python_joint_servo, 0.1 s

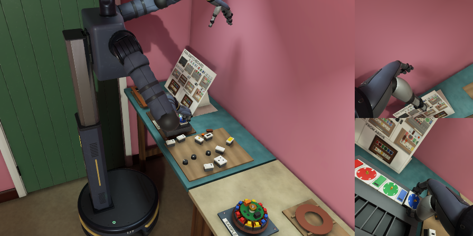R joints 21 44 -75 115 -7 -64 82, 382 -131 857, 3 6 -100, 100 5 3, 36, tips 15 21 124, 23 72 125, 6 72 125, -10 43 56, -22 42 51. L joints 103 1 -69 68 60 -98 61, 606 -66 1372, 0 0 -100, -100 0 0, 96, tips 15 12 123, 21 -106 124, 4 -106 125, -13 -107 122, -28 -104 102. Torso joints 860. Base. Camera -242 -1384 1853, 35 74 -57, 91 -41 3
right.servo_j([0.362, 0.774, -1.313, 2.007, -0.131, -1.118, 1.435])
right.gripper.move(0.036)
right.move_thumb(0.015, 0.021, 0.124)
right.move_index(0.023, 0.072, 0.125)
right.move_middle(0.006, 0.072, 0.125)
right.move_ring(-0.010, 0.043, 0.056)
right.move_little(-0.022, 0.042, 0.051)
left.servo_j([1.793, 0.013, -1.210, 1.191, 1.043, -1.714, 1.061])
left.gripper.move(0.096)
left.move_thumb(0.015, 0.012, 0.123)
left.move_index(0.021, -0.106, 0.124)
left.move_middle(0.004, -0.106, 0.125)
left.move_ring(-0.013, -0.107, 0.122)
left.move_little(-0.028, -0.104, 0.102)
torso.move(0.860)
base.move(0.000, 0.000, 0.000)

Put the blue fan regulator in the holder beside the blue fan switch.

right.servo_j([0.362, 0.773, -1.313, 2.005, -0.133, -1.116, 1.435])
right.gripper.move(0.024)
right.move_thumb(0.015, 0.020, 0.124)
right.move_index(0.023, 0.073, 0.125)
right.move_little(-0.021, 0.042, 0.051)
left.servo_j([1.793, 0.014, -1.210, 1.191, 1.043, -1.714, 1.061])
base.move(0.000, 0.000, 0.001)
